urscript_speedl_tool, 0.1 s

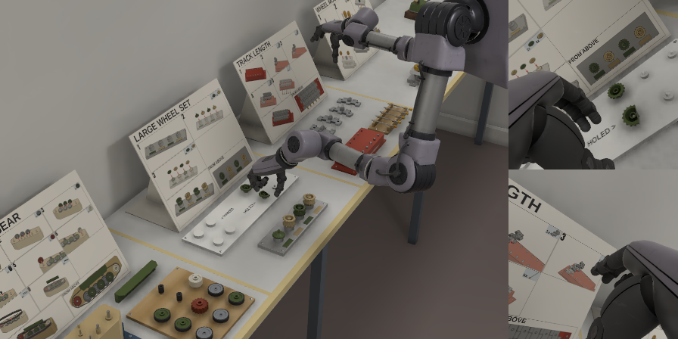R 247 1035 2372, -18 94 29, -56 -34 76, 96, tips 15 -12 123, 26 105 124, 5 106 125, -16 106 122, -40 102 103. L 44 1192 1753, -3 100 2, 85 4 -52, 42, tips 15 -18 124, 23 -75 125, 5 -75 125, -11 -40 66, -27 -38 59. Base. Camera 1274, 0 54 84, 100 -1 0

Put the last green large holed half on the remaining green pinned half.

speedl(in_tool([0.000, 0.000, 0.000, 0.00, 0.00, 0.00]), a=5) # right
rq_move(0) # right
set_thumb([0.000, 0.000, 0.000]) # right
set_index([0.000, 0.000, 0.000]) # right
set_middle([0.000, 0.000, 0.000]) # right
set_ring([0.000, 0.000, 0.000]) # right
set_little([0.000, 0.000, 0.000]) # right
speedl(in_tool([0.088, -0.180, 0.006, 0.00, 0.00, 0.00]), a=5) # left
rq_move(143) # left
set_thumb([0.000, 0.000, 0.000]) # left
set_index([0.000, 0.000, 0.000]) # left
set_middle([0.000, 0.000, 0.000]) # left
set_ring([0.000, 0.000, 0.000]) # left
set_little([0.000, 0.000, 0.000]) # left
set_base([0.000, 0.000, 0.00])
